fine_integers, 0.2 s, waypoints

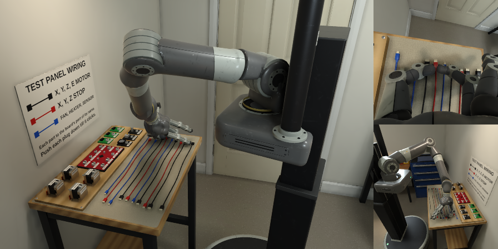R 512 -110 16, 3 -60 -80, -95 -26 15, 2, tips 0 -13 157, 30 111 167, 0 12 161, -30 110 168. Base. Camera -155 898 694, 43 -78 -45, -88 -48 -1
51152,-11022,1627,20973,-15222,5450,213,0,-1330,15706,3034,11144,16720,0,1212,16136,-3034,10964,16838,0,0,0

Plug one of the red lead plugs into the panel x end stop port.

51155,-11012,2820,20957,-15183,5441,0,0,-730,15406,3034,10344,17220,0,-88,15336,-3034,10165,17338,-2,0,3
